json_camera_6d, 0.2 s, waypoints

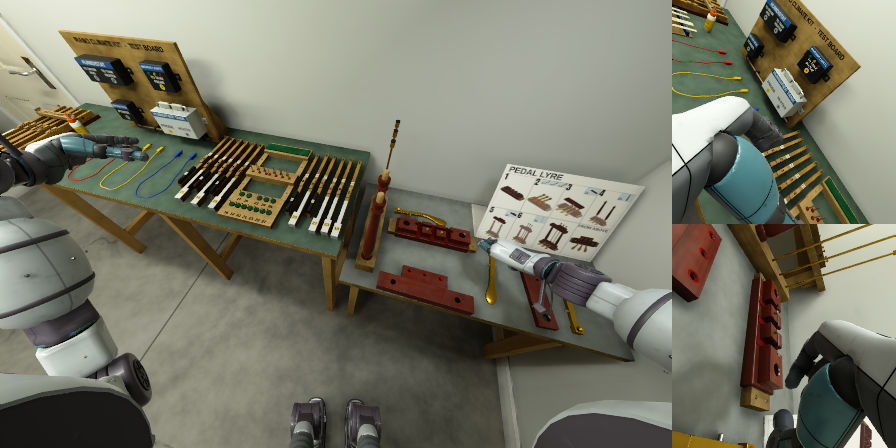R 551 97 781, 31 3 95, -75 -60 26, 16, tips 24 33 133, 25 84 135, 9 54 93. L -497 -184 553, 72 -20 67, 68 42 -60, 119, tips 21 13 152, 30 -130 154, 6 -130 154. Base. Camera 789, 0 -59 -81
{"right": {"position": [0.551, 0.097, 0.781], "rotation": [-0.581, 0.797, 0.164, -0.754, -0.603, 0.258], "gripper": 0.016, "thumb": [0.024, 0.033, 0.133], "index": [0.025, 0.084, 0.135], "middle": [0.009, 0.054, 0.093]}, "left": {"position": [-0.497, -0.184, 0.553], "rotation": [0.162, -0.886, -0.434, 0.679, 0.419, -0.602], "gripper": 0.119, "thumb": [0.021, 0.013, 0.152], "index": [0.030, -0.130, 0.154], "middle": [0.006, -0.130, 0.154]}, "base": [0.000, 0.000, 0.000]}

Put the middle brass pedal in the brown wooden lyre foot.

{"right": {"position": [0.564, 0.135, 0.779], "rotation": [-0.478, 0.867, 0.141, -0.833, -0.499, 0.241], "gripper": 0.016, "thumb": [0.024, 0.032, 0.133], "index": [0.026, 0.084, 0.135], "middle": [0.009, 0.054, 0.093]}, "left": {"position": [-0.496, -0.184, 0.553], "rotation": [0.163, -0.886, -0.433, 0.679, 0.419, -0.602], "gripper": 0.119, "thumb": [0.021, 0.013, 0.152], "index": [0.030, -0.130, 0.154], "middle": [0.006, -0.130, 0.154]}, "base": [0.000, 0.000, 0.000]}
